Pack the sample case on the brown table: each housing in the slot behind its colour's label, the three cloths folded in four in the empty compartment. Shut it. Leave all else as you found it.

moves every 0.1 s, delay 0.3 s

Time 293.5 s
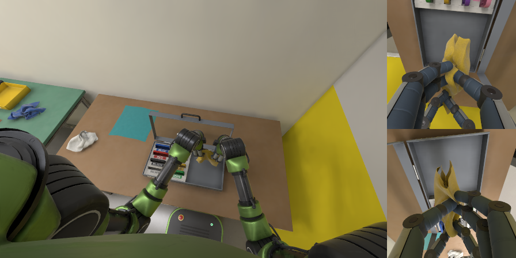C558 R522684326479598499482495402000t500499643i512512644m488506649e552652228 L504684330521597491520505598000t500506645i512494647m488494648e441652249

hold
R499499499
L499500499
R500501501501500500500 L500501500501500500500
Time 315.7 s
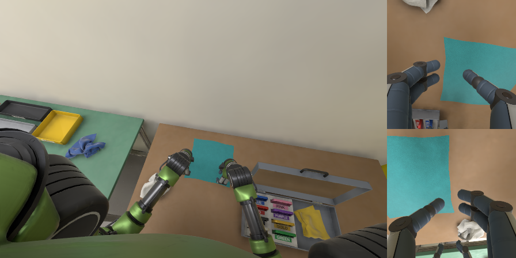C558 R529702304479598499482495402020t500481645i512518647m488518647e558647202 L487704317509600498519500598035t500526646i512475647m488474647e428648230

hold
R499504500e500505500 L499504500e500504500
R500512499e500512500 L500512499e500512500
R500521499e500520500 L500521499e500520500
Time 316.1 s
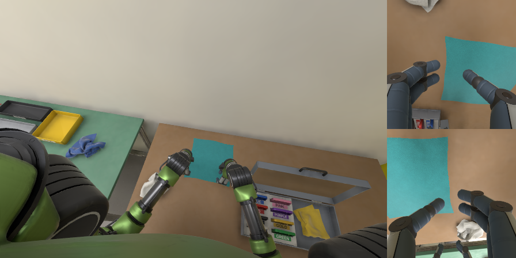C558 R529702304478598499482495402020t500481645i512518647m488518647e557647204 L486704317509600499519500598035t500526646i512475647m488474647e427648231

R500526499e500524500 L500526499e500524500
R500527499e500525500 L500527499e500525500
R500523500e500525500 L500522500e500525500
R500514500e500518500 L500514500e500518500
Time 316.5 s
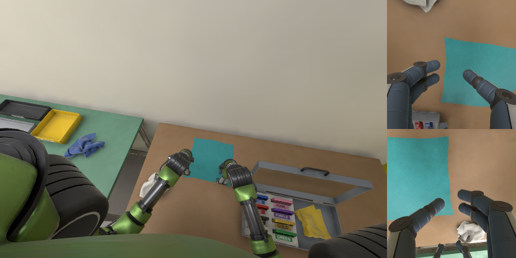C558 R529702304479598499482495402020t500481645i512518647m488518647e557647203 L486704317509600498519500598035t500526646i512475647m488474647e427648231

hold
hold
hold
R499501498499502501500t500494500i500506500m500506500 L501501500499498499500t500501500
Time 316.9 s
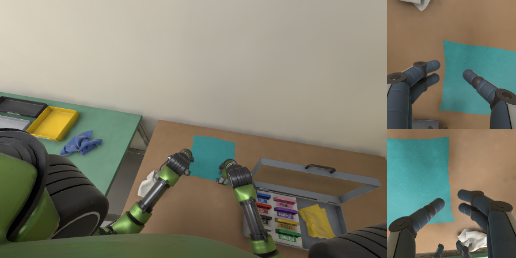C558 R529702304478598499482495402020t500481645i512518647m488518647e557648203 L486704317509600499519500598035t500526646i512475647m488474647e427648231

R498501498499505503500t500492500i500508500m500508500 L501501501498495498500
R496501498498508505500 L502501503497491497500
R495501498497511506500 L504501504496488496500
R494501498496514507500 L505500505496486494500
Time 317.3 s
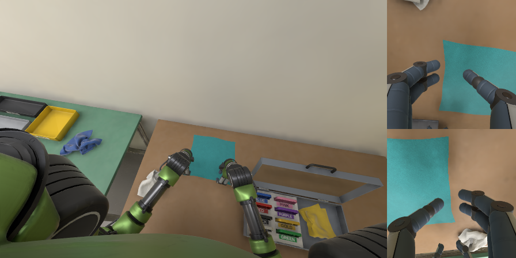C558 R529702304478597499481495402025t500478645i512520647m488520647e557647204 L487704317509600498518500598035t500527646i512475647m488474647e427648231

R494501498496516508500 L506500506495484494500
R494501498496517509500 L505501507495483494500
R494501498496517509500 L505501508495482494500
R495500499497517509500 L506500508495482493500
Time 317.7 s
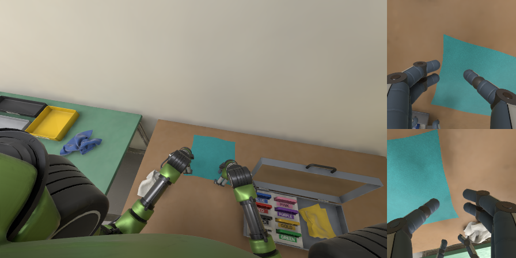C558 R526702304469595499465488407036t500473645i512526647m488526647e557647204 L488704319517598495500505600035t500527646i512475647m488474647e429649234

R495500500497517508500 L506500508495483493500
R495500500496517508500 L506500508495483494500
R495500500496517508500 L505500508495483494500
R496500500496517509500 L505500508495482494500
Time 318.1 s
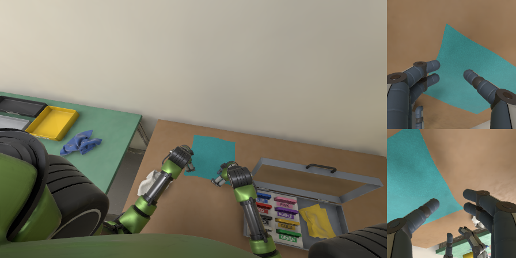C558 R524703304459591503448479417036t500473645i512526647m488526647e557647203 L491705322526596493479513597036t500527646i512475647m488474647e432650237

R496501500496517509500 L505500508495482494500
R497501500496517509500 L506500508495483494500
R497501500496517508500 L506500508496483494500
R497501500496517508500 L505500507495483494500
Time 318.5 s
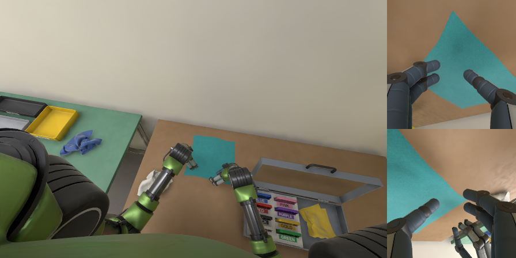C558 R523703304452587507436470429036t500473645i512526647m488526647e557647203 L492705325534594493463520591036t500527646i512475647m488474647e434651239

R497501500496517508500 L505500507495482494500
R498501500496517509500 L505500507495482494500
R498501500496517509500 L506500507495482494500
R499501500496517509500 L506501506495483494500
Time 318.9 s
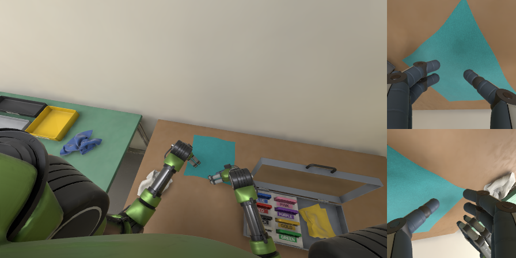C558 R522703304445582514426460445036t500473645i512526647m488526647e557647202 L495705328542591496446528579036t500527646i512475647m488474647e436651242

R499501500496517508500 L506501506495483495500
R499501500496516508500 L505501506495482495500
R498501500495516509500 L505500506495482495500
R499501500495517509500 L505500507495482494500
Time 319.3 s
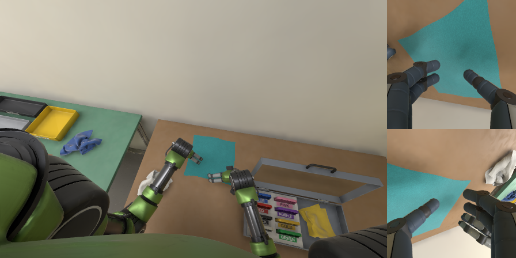C558 R521704305440577522422449464036t500473645i512526647m488526647e556647201 L497705330549587500433537564036t500527646i512475647m488474647e438651244

R499501500495517508500 L506500507495483494500
R499501500495517508500 L506500507495482495500
R499501500495517508500 L505501506495482495500
R499501499495517508500 L505501506495482495500
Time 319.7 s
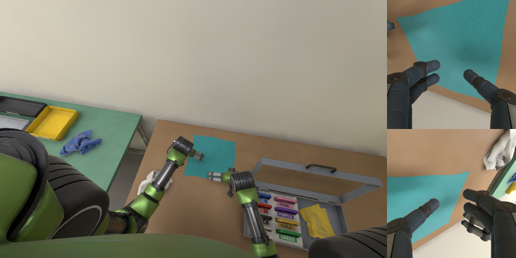C558 R520704305438572531422439483036t500473645i512526647m488526647e556647201 L499705333554584507423546545036t500527646i512475647m488474647e439652247

R499501500495517508500 L506500506495483495500
R499501500495517508500 L506500507494483495500
R499501500495517508500 L506500507494482496500
R499501500495517508500 L505500506494482496500
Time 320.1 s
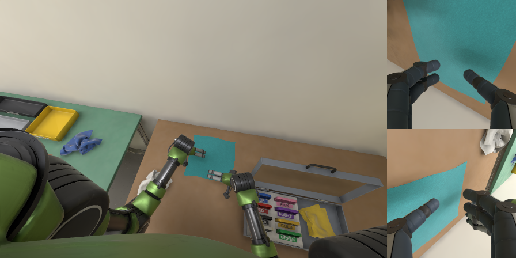C558 R520704306438568540427432504036t500473645i512526647m488526647e556646200 L501706336557581514419553524036t500527646i512475647m488474647e440652249

R498501501495517508500 L506500507495482496500
R498500501495517508500 L506500507495482496500
R499500500495517507500 L506500506495482496500
R499500500494517507500 L506500506495482496500
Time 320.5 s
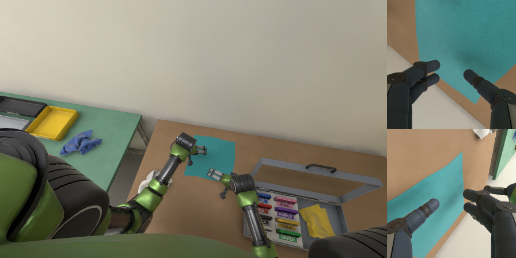C558 R520705306441565548437426523036t500473645i512526647m488526647e556646199 L503706339557579521419558502036t500527646i512475647m488474647e442652252

R499501500494517507500 L506500507495482496500
R499501501494517507500 L506500507495482496500
R499501501494517507500 L506500507494482496500
R499500501494517507500 L506499507494482496500
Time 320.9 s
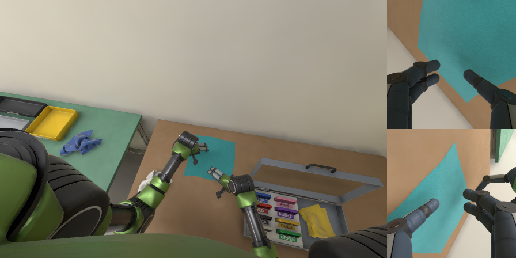C558 R520705307446563556451423540036t500473645i512526647m488526647e557646198 L506706342556578529424562481036t500527646i512475647m488474647e444652254

R499500501494517507500 L506499507494482496500
R499500501494517506500 L506500506495482496500
R499500501494517506500 L506500506495482496500
R499500501494517507500 L506500507494482497500
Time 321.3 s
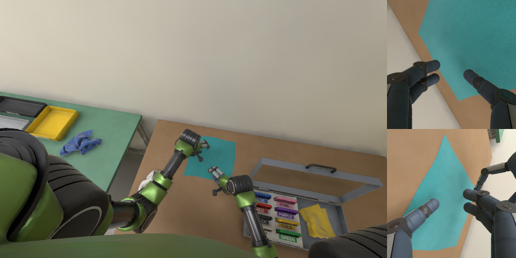C558 R520705308455563563470423556036t500473645i512526647m488526647e557646199 L508706345552578536435563458036t500527646i512475647m488474647e446652258

R499500501494517507500 L506499507494482497500
R499500501494517507500 L506499506494482497500
R499500500494517506500 L506500506494482497500
R499501500493517506500 L506500506494483497500
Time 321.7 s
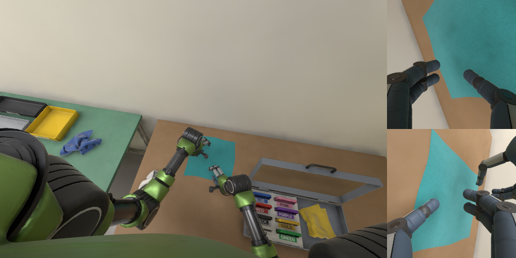C558 R520706309462565566487426565036t500473645i512526647m488526647e558646200 L510706348547578542447562442036t500527646i512475647m488474647e448651261

R499501500493517506500 L506500506494483497500
R499501501493517506500 L505500507494482497500
R499500501493517506500 L505500506494482497500
R499500501493517506500 L506500506494482498500
